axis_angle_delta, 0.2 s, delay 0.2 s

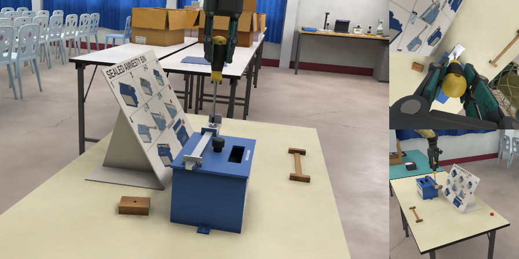R 723 -5 308, 1 1 -100, -95 -32 -1, 31. Camera 600 936 425, 16 -94 -30, -98 -19 7

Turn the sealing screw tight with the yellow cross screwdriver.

position: -0.1 -0.1 0.0; rotation: 0.00 0.00 1.00 48.3; gripper: 2.2
